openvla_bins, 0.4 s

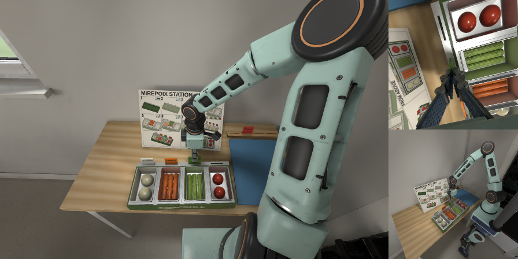R 2 120 715, 0 67 74, 2 74 -67, 3. Base. Camera 1579, 0 -67 -74

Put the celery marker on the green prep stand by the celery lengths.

128 133 133 128 128 128 0 128 128 128
